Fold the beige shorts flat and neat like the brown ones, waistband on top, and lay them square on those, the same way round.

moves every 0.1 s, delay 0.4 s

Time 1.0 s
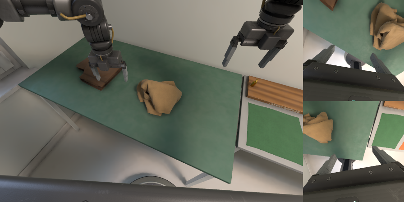C554 R574576342500600500600500495110e612495294 L455607357500600500600500495110e405524326 E503554

hold
B500500503
B500500511
B500500523
L498500500 B500500535
R497499501 B500500546
B500500556
R498500500 L498500499 B500500564
B500500572
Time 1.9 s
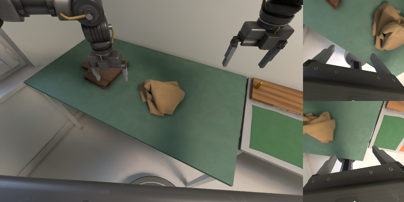C554 R574576342500600500600500495110e612495294 L455607357500600500600500495110e404524326 E503554

B500500576
R499499500 B500500580
B500500582
B500500584
B500500582
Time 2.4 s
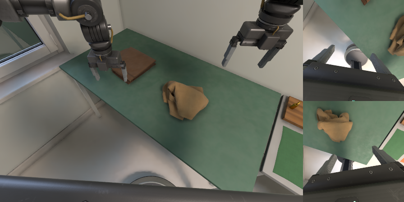C554 R574576342500600500600500495110e614496290 L455607356500600500600500495110e407524328 E503554

B500500579
B500500574
B500500568
B500500559
B500500550
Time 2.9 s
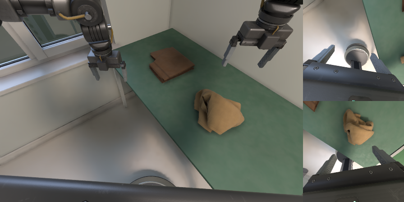C554 R574576342500600500600500495110e614495290 L455607356500600500600500495110e407524328 E503554

B500500541
R501500499 L501500500 B500500529
R502500499 L502500500 B500500518
B502500507
R502500499 L502499500 B509500501
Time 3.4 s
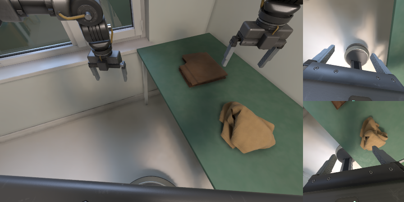C554 R574576342500600500600500495110e613495292 L455607356500600500600500495110e406524327 E503554

B522500498
B536500499
B548500499
B557500499
B563500499
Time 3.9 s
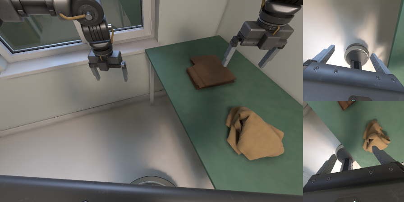C554 R574575343500600501600500495110e612496295 L455606357500600501600500495110e405524328 E503554

B565500499
B563500500
B557500500
L500500499 B549500500
B538500499
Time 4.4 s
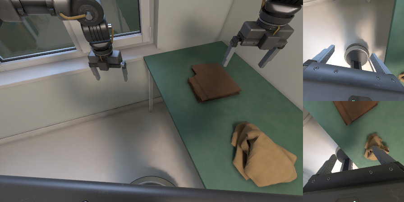C554 R574576342500600500600500495110e612495290 L455607357500600500600500495110e404524322 E503554

B525500499
B511500499
B502500496
R500498496 B499500489
B499500480
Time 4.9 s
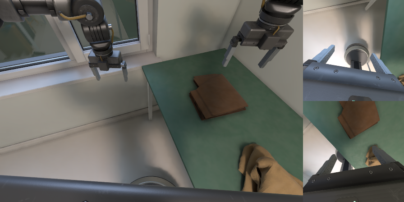C554 R574576342500600499600500495110e612495292 L455608356500600499600500495110e405524325 E503554

R502501501 B500500470
L502501502 B500500462
B501500454
R501499498 L502499499 B500500447
B500500440
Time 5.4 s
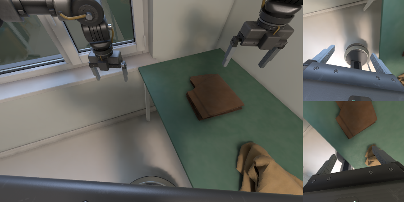C554 R574575342500600500600500495110e612496295 L455607357500600500600500495110e404524326 E503554

B500500434
B500500429
R501501500 L501500501 B500500424
B500500419
B500500417
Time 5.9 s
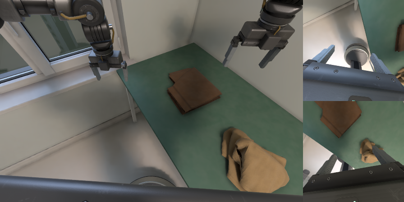C554 R575575342500600500600500495110e613496294 L456607357500600500600500495110e405524326 E503554

R501499499 B500500415
B500500413
B500500412
B500500412
B500500415
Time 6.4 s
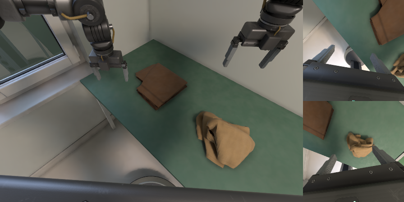C554 R575576342500600500600500495110e612496293 L456607357500600500600500495110e405524326 E503554

B500500416
B500500420
B500500424
B500500428
B500500434
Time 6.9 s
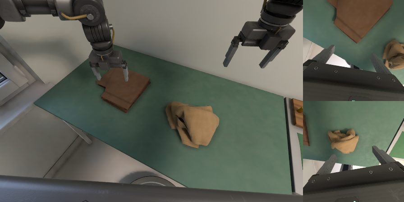C554 R575576342500600500600500495110e612496293 L456607357500600500600500495110e405524326 E503554

B500500441
L499500499 B500500447
R498500500 B500500454
B500500463
L498500500 B500500471
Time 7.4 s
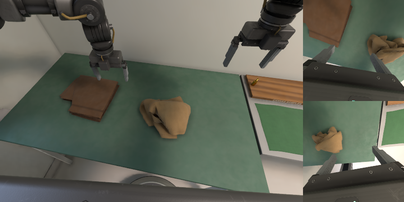C554 R575576342500600500600500495110e612496293 L456607357500600500600500495110e405524326 E503554

B500500479
R498499500 B500500488
R498499501
hold
R499500500 L499500500
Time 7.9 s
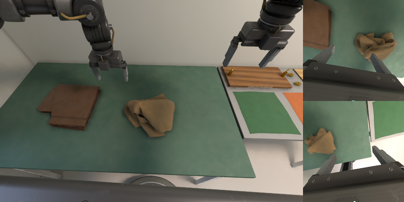C554 R575576342500600500600500495110e612496293 L455607357500600500600500495110e405524326 E503554

hold
hold
hold
L501502498500501499497
L503504496500501497490e495499498
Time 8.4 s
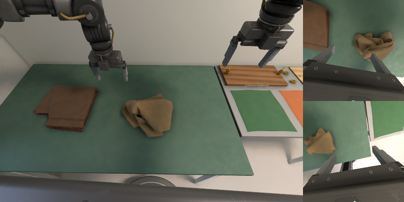C554 R574576342500600500600500495110e612496294 L455607357500600500600500495110e405524326 E503554

L505507493499502495500e494497497
L507509490499503494491e492496496
L509512487498504492500
L511513485498505490491
L511515485498505490500
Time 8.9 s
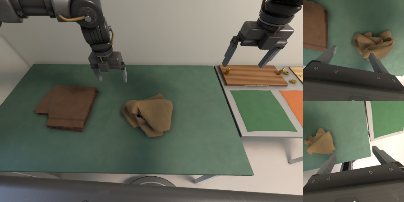C554 R574576342500600500600500495110e612496294 L456609355504600499600496493100e403523325 E503554

L511516484499505490490
L512515484499505490500
L512515484498505489491
L512515485498505489500
L511515485498505490493
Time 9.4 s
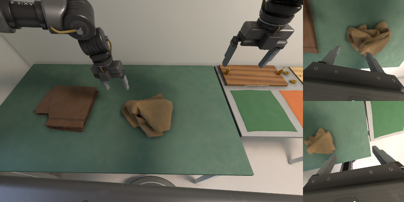C554 R574575342500600500600500495110e612496294 L461615349517598496597482486075e398527324 E503554

L510513487498504491500
L509511489499504493497
L506508491499503495500
L505506494499502496500
L502503497
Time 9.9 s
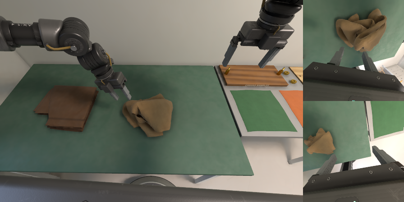C554 R574575342500600500600500495110e612496294 L468623340535593491590463478056e389540323 E503554

hold
hold
hold
L502503499e502500501
L504507499e502502503
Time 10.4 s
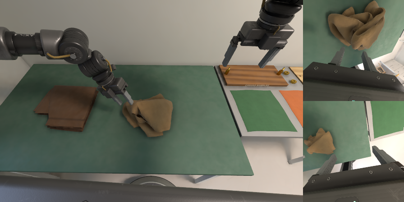C554 R574576342500600500600500495110e612496294 L470626338540591488587458476053e388543322 E503554

L506512498e505506504
L507516498e505510505
L509522497e508516506
L511522498501500499500e509514505
L511522497e510514506
L509518497e508513504
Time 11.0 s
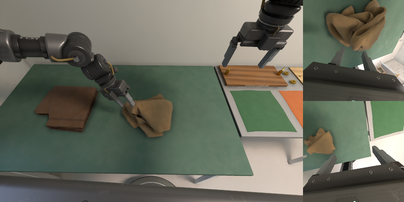C554 R574576342500600500600500495110e612496294 L472631337540591488588458476053e390546324 E503554

L507514498
L505510499
L502505499
hold
hold
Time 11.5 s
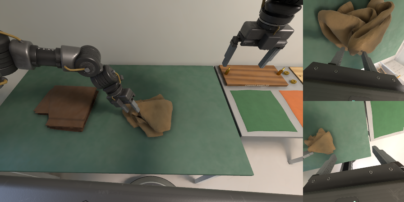C554 R574575342500600500600500495110e612495294 L476640336541591489587458476053e394552325 E503554

L500500500500500500480
hold
hold
hold
L500499500500500500490
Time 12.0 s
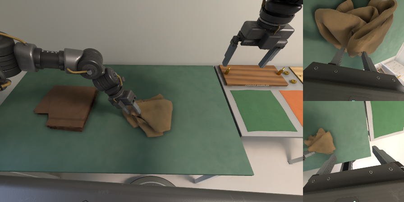C554 R574575342500600500600500495110e612495294 L477642336541591489587457476049e395554326 E503554

L500499500500500500490
L500500500500500500494
L500500500
hold
hold
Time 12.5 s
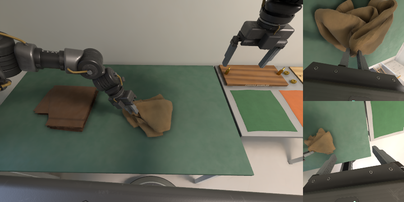C554 R574575342500600500600500495110e612495294 L477642336541591489587457476023e395554326 E503554

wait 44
L500500500500500500492
L500500500500500500492
L500500500500500500493
L500500500500500500495
L500500500500500500495
hold
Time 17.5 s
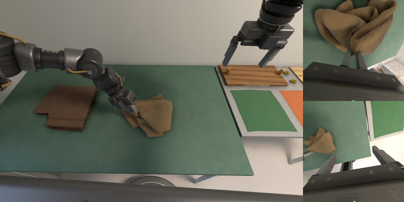C554 R574575342500600500600500495110e612495294 L477642336541591489587458476009e395554326 E503554

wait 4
L500496500501501500500
L501492500501502500500
L501487501502504499500
L502483501502505499500
L502478501502506499500
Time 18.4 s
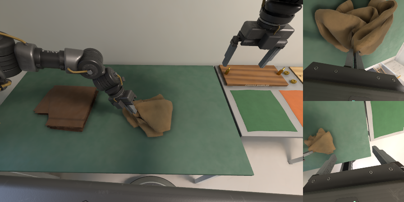C554 R574575342500600500600500495110e612495294 L477642336541591489587458475005e395553326 E503554

L503473501503507500500
L503468502504509499500
L504465502504510499500e501473499
L503464502504510499500e500471498
L504463502504510499500
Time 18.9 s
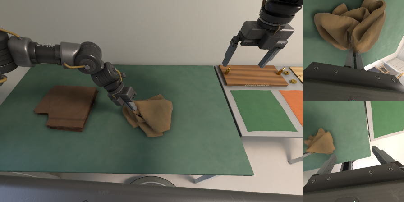C554 R574575342500600500600500495110e612495294 L478633336541590489584458467005e395547326 E503554

L503463502505510499500
L503463502505510499500
L503463502504510499500
L504463502504510498500
L503463502505509498500e499475493
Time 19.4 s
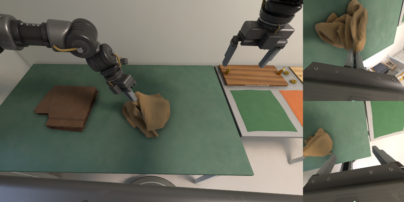C554 R574575342500600500600500495110e612496294 L480616338541591489576459450005e395534325 E503554

L502462502506508497500e497475491
L502462502506508497500e495476490
L502462501506508496500
L502462502506508496500
L502463502506507496500
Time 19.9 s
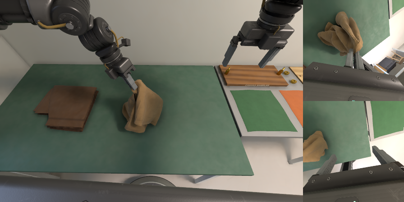C554 R574576342500600500600500495110e612496294 L481597339541591490566463435005e395522321 E503554

L502463502505507497500
L502463501505507497500
L502462501506507497500e498480489
L502462501506507496500e498480488
L502462502506508496500
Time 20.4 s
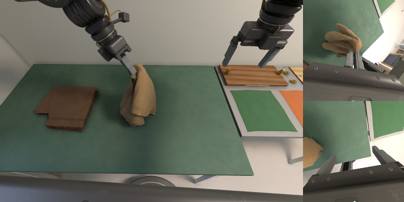C554 R574576342500600500600500495110e612496294 L482580340545589493555466424005e393514318 E503554

L502463501506508497500
L502463501506507497500
L502462501506507496500
L502463502506507496500
L502462502506508497500
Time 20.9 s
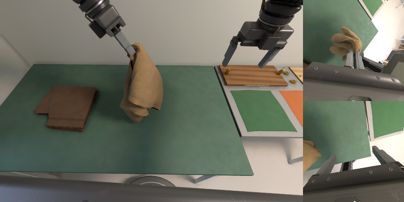C554 R574576342500600500600500495110e612496294 L483561341549587496543471414005e393505312 E503554

L502463501506508497500e504482488
L502462501506507496500e504482487
L502462501506507496500e504483488
L502462502506507496500e506484489
L501463502506507497500
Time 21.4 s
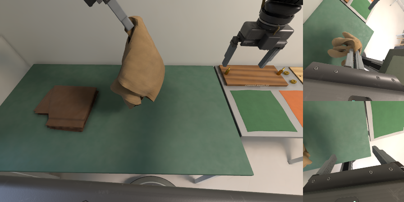C554 R574576342500600500600500495110e612496294 L484542341554584498530479407005e394497307 E503554

L501463502506507497500
L502462501506508496500
L503463501506508496500
L502467501505506497500
L501470501505505497500
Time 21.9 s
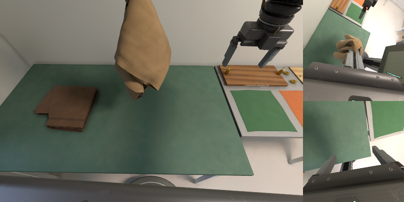C554 R574576342500600500600500495110e612496294 L485523342558581499516487402005e397488301 E503554

L501475501504505497500
L501480501503504498500
L501485501503503499500
L500489500502502499500
L500493499
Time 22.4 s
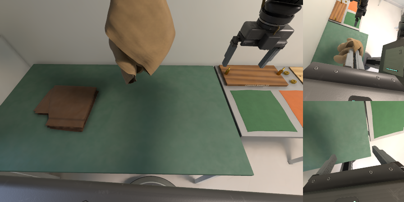C554 R574576342500600500600500495110e612496294 L486505343562578499504496400005e403480296 E503554

hold
hold
hold
hold
hold
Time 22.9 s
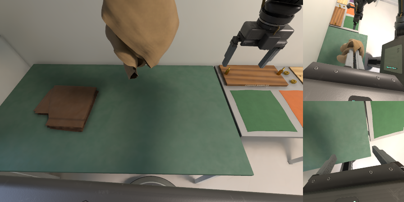C554 R574576342500600500600500495110e612496294 L486498343564577499499500400005e406476293 E503554

hold
L500499500
hold
E500499
E502484
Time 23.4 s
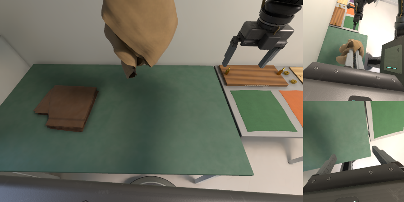C554 R574576342500600500600500495110e612496294 L486498343564577499499500400005e406476293 E503554

E504456
E507426
E508409
E508414
E506440
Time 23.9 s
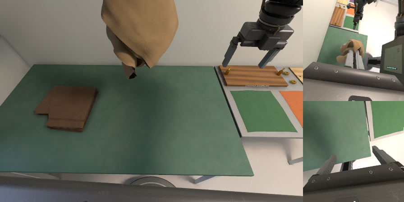C553 R574576342500600500600500495110e612496293 L486499343564577499499500400005e407477293 E503553

hold
hold
hold
hold
hold
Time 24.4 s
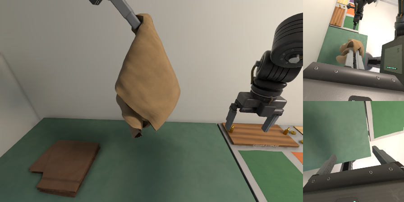C530 R579585334500600500600500490110e615505284 L491507339564577496494500400005e409485293 E506530

hold
hold
hold
hold
hold
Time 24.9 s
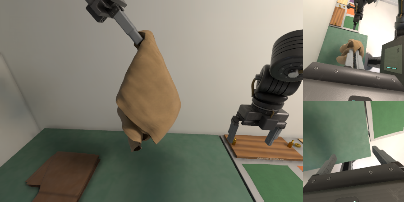C529 R579585334500600500600500490110e615505284 L491508339564577496494500400005e410486293 E506529

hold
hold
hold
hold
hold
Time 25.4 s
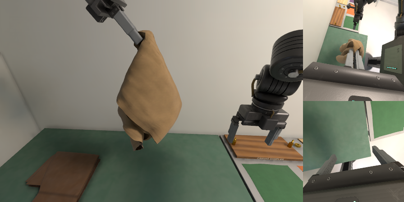C529 R579585334500600500600500490110e615505284 L491508339564577496494500400005e410486293 E506529

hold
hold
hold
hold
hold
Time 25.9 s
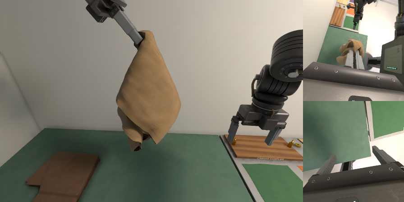C529 R579585334500600500600500490110e615505284 L491508339564577496494500400005e410486293 E506529

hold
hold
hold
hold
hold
